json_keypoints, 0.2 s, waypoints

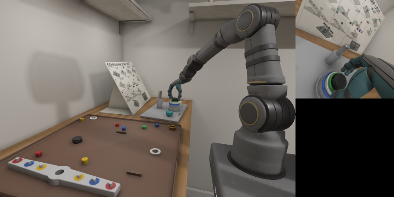R 349 -364 87, 0 -1 -100, 79 -61 0, 44, tips 12 11 104, 20 68 105, 6 68 105. Base. Camera 260 514 283, 26 -94 -23, -96 -27 3
{"arm": {"points": [349.7, -363.3, 206.7, 323.7, -344.2, 86.7, 374.8, -383.6, 86.7], "thumb": [12.2, 10.8, 104.1], "index": [20.0, 67.7, 105.2], "middle": [5.7, 68.1, 105.2]}, "base": [0.0, 0.0, 0.000]}

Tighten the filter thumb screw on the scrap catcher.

{"arm": {"points": [350.6, -363.8, 206.7, 324.2, -344.2, 86.8, 376.0, -383.4, 86.6], "thumb": [12.4, 10.9, 104.1], "index": [20.4, 68.0, 105.3], "middle": [5.8, 68.1, 105.1]}, "base": [-0.1, 0.1, 0.000]}
